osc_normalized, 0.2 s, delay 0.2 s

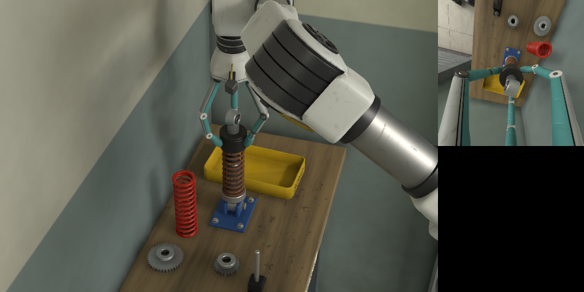R 595 -384 204, 0 0 -100, 100 -7 0, 47, tips 0 -29 198, 26 15 199, -25 16 199. Base. Camera 59 599 1068, 39 -68 -62, -87 -49 -1

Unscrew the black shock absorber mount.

[-0.002, -0.002, 0.001, 0.001, -0.001, 0.662, 0.64, 0.000, 0.000, 0.000, 0.000, 0.000, 0.000, 0.000, 0.000, 0.000, 0.000, 0.000, 0.000]
